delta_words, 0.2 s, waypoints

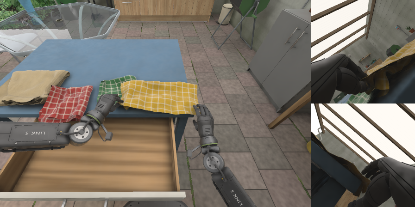R 173 487 347, -10 41 91, -5 -91 41, 63, tips 13 2 104, 18 77 105, 3 77 106, -11 77 102, -23 78 90. L -150 439 379, 31 64 70, -26 77 -59, 0, tips 12 -34 105, 19 -41 105, 2 -39 106, -11 -38 102, -23 -40 91. Base. Head 0 50. Camera 1270, 0 77 64, 100 0 0

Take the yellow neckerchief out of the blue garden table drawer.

R left 2 up 1 away 14 tipaway 0 open 1t500499500i500500500m500501500r500501500l500501500 L right 0t503484494i498508496m502505497r500499500l500500500 B500500500 E499500
